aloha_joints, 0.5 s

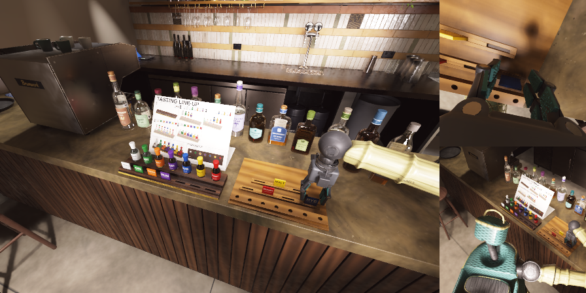R joints 130 94 49 130 88 91 -108, 487 -485 54, 0 0 -100, -57 -82 0, 58. Torso joints 673. Base. Head -16 36. Camera 134 -25 617, 78 -22 -59, -27 -96 0
[2.265, 1.633, 0.863, 2.263, 1.531, 1.590, -1.894, 0.52, 0.673, 0.000, 0.000, 0.000, -0.274, 0.631]

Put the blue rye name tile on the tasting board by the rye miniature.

[2.266, 1.633, 0.864, 2.262, 1.532, 1.590, -1.894, 0.28, 0.673, 0.000, 0.000, 0.000, -0.273, 0.631]
